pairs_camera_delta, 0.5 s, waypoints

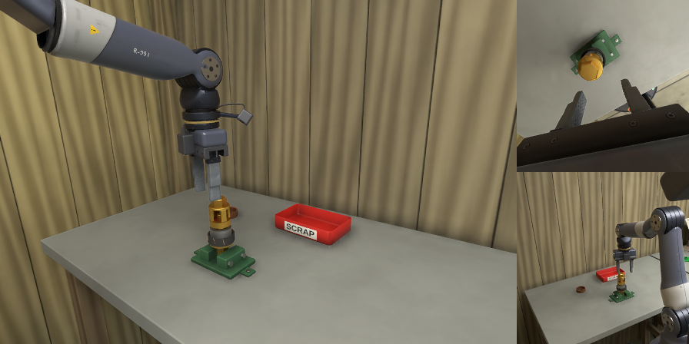R -100 35 627, 3 97 26, 55 20 -81, 58. Base. Camera 374, -3 -96 -27

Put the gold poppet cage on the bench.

position x=+20 y=-3 z=+30 rotation rx=-0.2 ry=+0.4 rz=+0.2
